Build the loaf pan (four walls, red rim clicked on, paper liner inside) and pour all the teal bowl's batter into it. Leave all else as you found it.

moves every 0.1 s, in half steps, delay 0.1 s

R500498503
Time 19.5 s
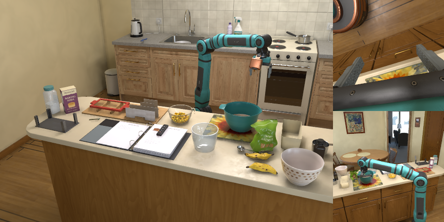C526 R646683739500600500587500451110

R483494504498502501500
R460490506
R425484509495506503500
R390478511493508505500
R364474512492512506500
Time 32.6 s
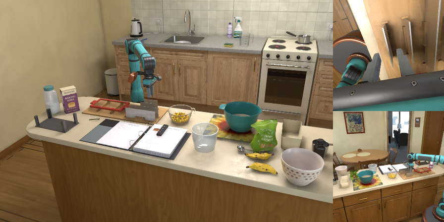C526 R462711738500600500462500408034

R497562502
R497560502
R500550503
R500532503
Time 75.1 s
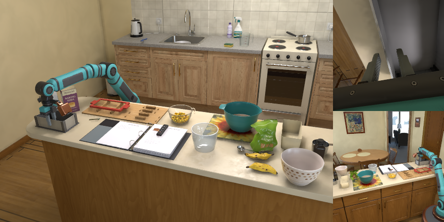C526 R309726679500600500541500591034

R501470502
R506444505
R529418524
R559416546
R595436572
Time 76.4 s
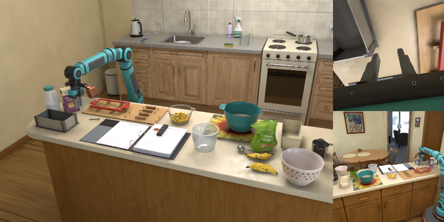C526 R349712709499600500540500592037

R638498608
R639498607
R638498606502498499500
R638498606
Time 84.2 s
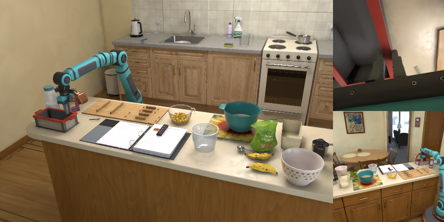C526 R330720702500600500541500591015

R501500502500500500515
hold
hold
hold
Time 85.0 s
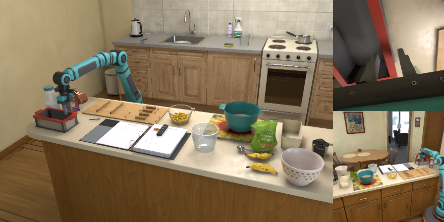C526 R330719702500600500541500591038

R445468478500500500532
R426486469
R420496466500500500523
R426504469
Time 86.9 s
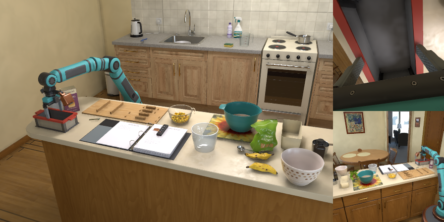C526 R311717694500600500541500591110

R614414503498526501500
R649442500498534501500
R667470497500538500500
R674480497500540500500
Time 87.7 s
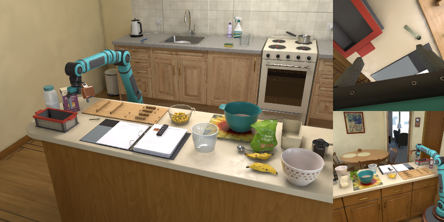C526 R357702693499600500572500569110

R675480499499540498500
R675482499499540498500
R675480499499542498500
R675482499499542498500
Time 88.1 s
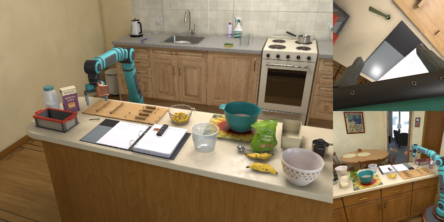C526 R385699692499600500586501551110

R675482499499542498500
R675480499499542498500
R675480499499540498500
R674482497500540497500
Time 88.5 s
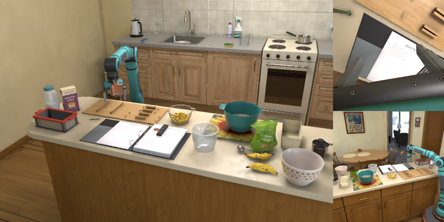C526 R410697692499600500595501532110

R674482500500540497500
R674482500500542497500
R674482500500542500500
R675482499500542500500
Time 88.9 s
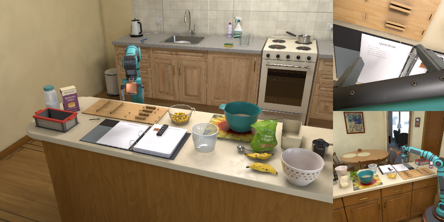C526 R438695691500600500600500509110

R675482499499542498500
R674482500499542498500
R671482499499540498500
R664482500499538498500
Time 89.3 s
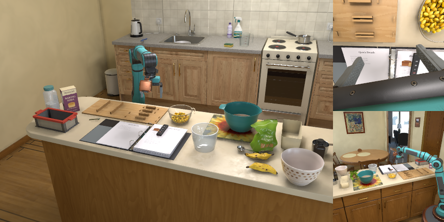C526 R470692691499600500598500482110

R638486498500532497500
R603490501502524499500
R560492502502514499500
hold
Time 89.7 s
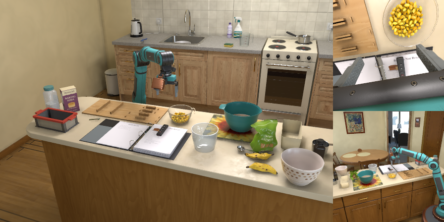C526 R492690690500600500594500465110

R508496504
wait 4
R498496504
hold
hold
B500501500
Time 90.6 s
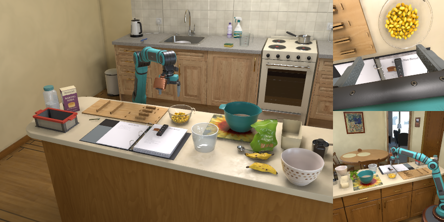C526 R495690690500600500593500464110

B499506500
B498512500
R501498502 B497520500
B497526500
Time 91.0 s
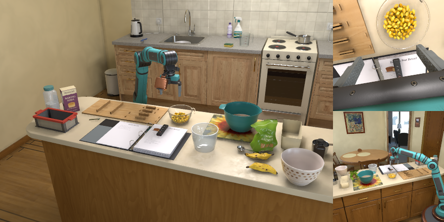C526 R497690689500600500593500464110

B496533500
B495539500
B494546500
B494552500
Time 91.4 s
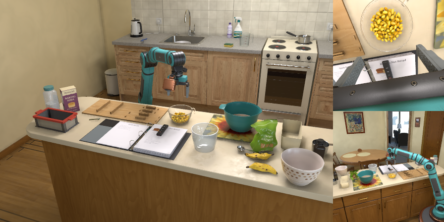C526 R510690684500600500593500464110

B493557501
B492561501
B492565500
B492569500
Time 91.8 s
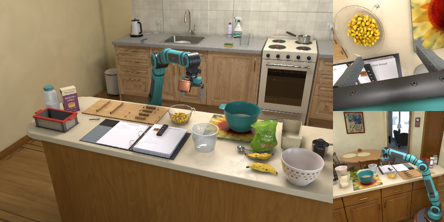C526 R531690676500600500593500464110

B491572500
B490575501
B490578500
B490579500
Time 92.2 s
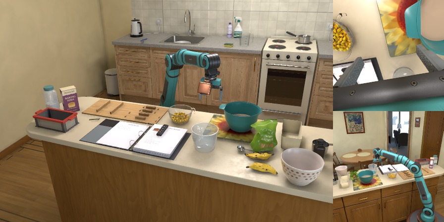C526 R555690666500600500593500464110

B490580500
B489580501
B490580501
B490578500
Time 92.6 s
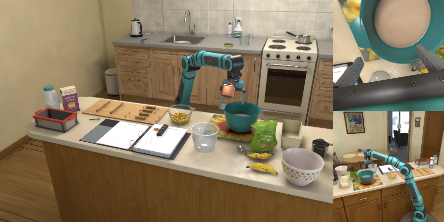C526 R588690653500600500593500464110

B491577500
B490575500
B491572501
B491569500
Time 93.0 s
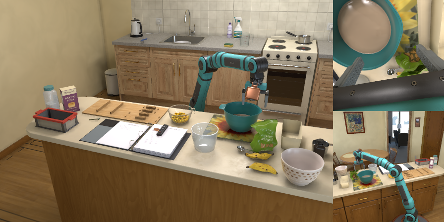C526 R616690641500600500593500464110

B492565500
B492560500
B493555501
B494550500
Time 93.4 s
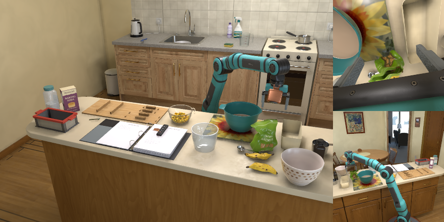C526 R640690632500600500593500464110

B494545500
B495538500
B496532500
B497525500
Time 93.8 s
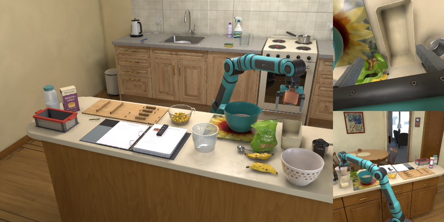C526 R656690625500600500593500465110

B498518500
B498511500
hold
hold
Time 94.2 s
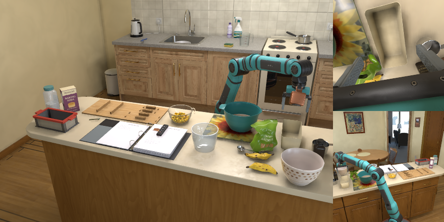C526 R662690623500600500593500464110

hold
hold
hold
hold
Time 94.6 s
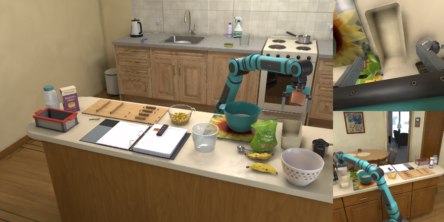C526 R662690623500600500593500464110

hold
R498520501
R498546497
R495578493
R496596491
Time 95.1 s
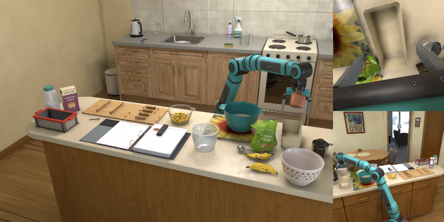C526 R662694622500600500593500464110

R494604492500502500500
R495600493
R498584497
R497564500
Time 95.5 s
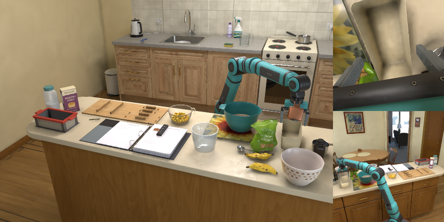C526 R661711620500600501593500464110

R500538503497500500500
hold
hold
R500496503500500500497
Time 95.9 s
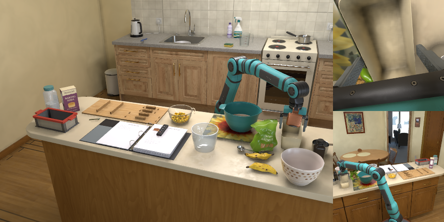C526 R661718620500600500593500464110

R498496501500500500496
hold
R500498503500500500497
hold
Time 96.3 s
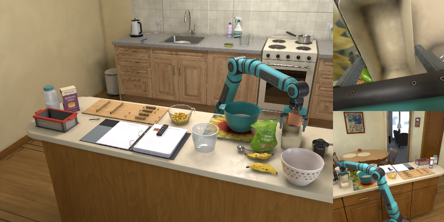C526 R661718620500600500593500464106

R500498503500500500497
R500496503
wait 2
R500496503500500500497
R500496503500500500496
